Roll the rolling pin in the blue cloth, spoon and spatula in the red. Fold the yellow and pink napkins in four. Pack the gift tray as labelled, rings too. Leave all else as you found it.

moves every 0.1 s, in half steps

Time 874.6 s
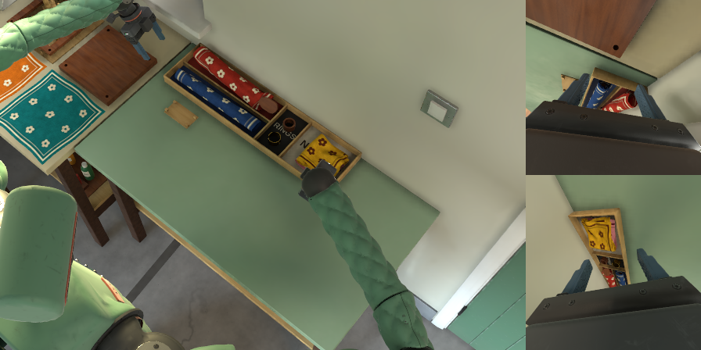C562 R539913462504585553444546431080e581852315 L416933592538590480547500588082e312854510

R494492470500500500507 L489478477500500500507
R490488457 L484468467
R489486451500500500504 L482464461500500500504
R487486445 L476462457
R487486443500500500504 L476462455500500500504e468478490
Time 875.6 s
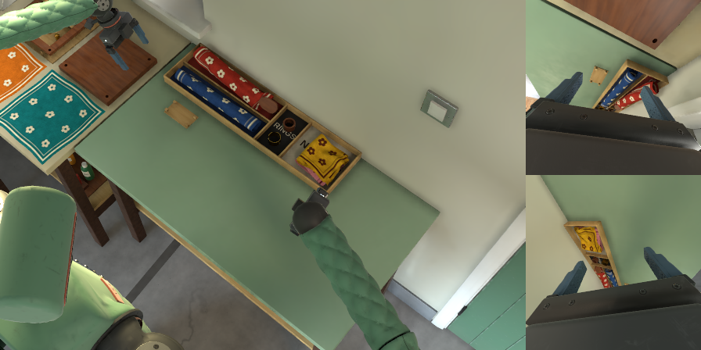C562 R533906435504585553444546431103e581847290 L404915570537591481547499588103e287842501

R485486439500500502503 L477458453498500500503
R487488445 L480462457
R491488451500500500504 L480466461498500500504
R492490460 L484472467
R492492467 L487476473
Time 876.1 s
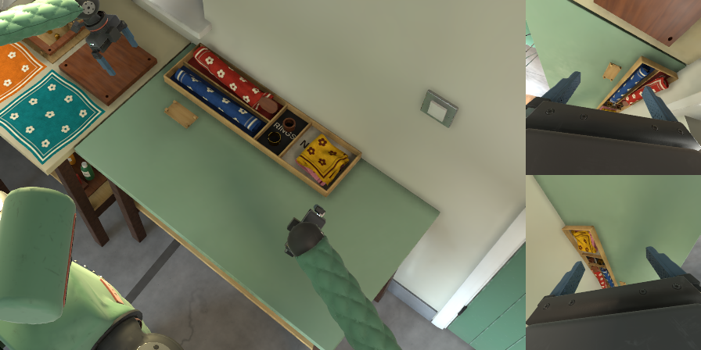C562 R529903421504585553443546431110e579844277 L398906559538591480546500589110e277836495

R497494482 L495486484
hold
R500498498 L500496498
hold
hold
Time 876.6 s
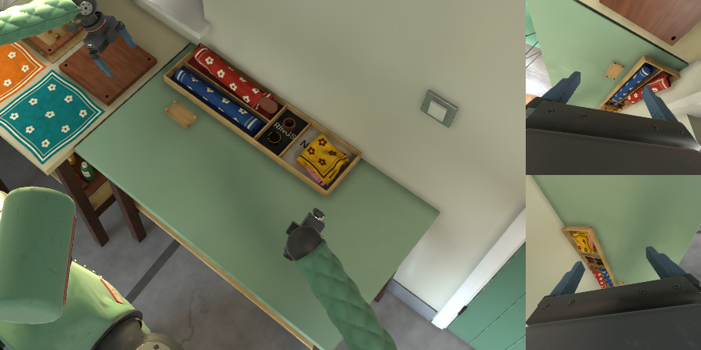C562 R529903419504585553443546431110e578843275 L398905557538590480547500589110e275836494

hold
R500498494
L500494496
hold
hold
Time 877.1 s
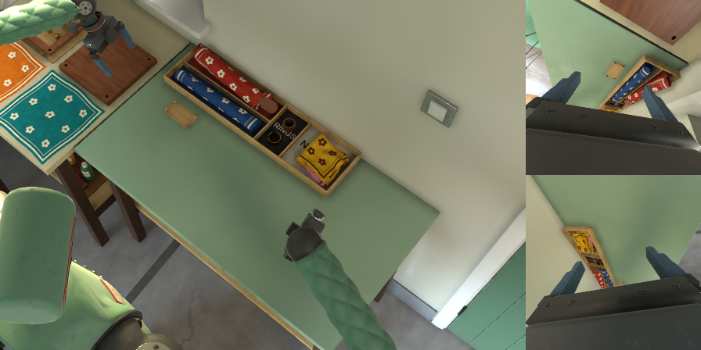C562 R529903419504585553443546431110e578843275 L397904557538590480547500589110e275836494

hold
hold
hold
hold
hold
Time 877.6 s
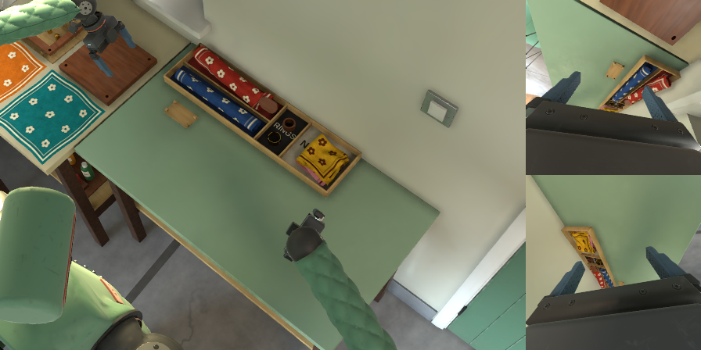C562 R529903419504585553443546431110e578843275 L397904557538590480547500588110e275836494

hold
hold
hold
hold
hold
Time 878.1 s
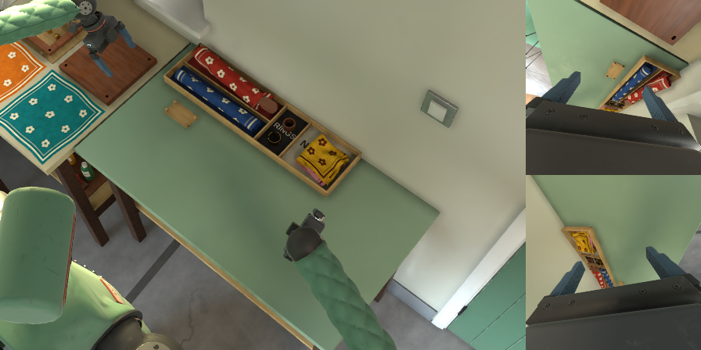C562 R529903419504585553443546431110e578843275 L397904557538590480547500588110e275836494

done
